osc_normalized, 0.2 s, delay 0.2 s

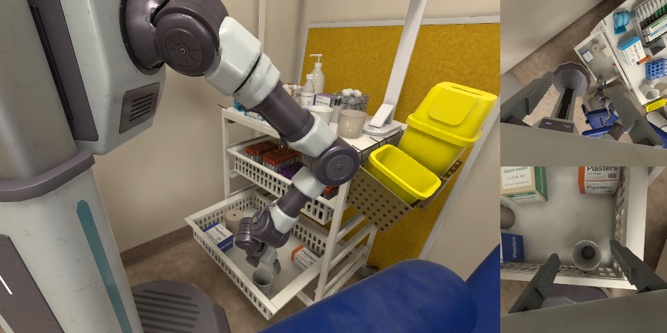R 240 -338 395, 39 -19 -90, -43 -90 0, 89. L 499 -54 1145, 0 0 -100, 0 -100 0, 104. Camera -340 -365 1064, 88 13 -46, 16 -99 2

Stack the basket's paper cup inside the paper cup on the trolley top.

[0.001, 0.001, -0.157, 0.000, 0.000, 0.000, -0.72, 0.000, 0.000, 0.000, 0.000, 0.000, 0.000, -1.00]
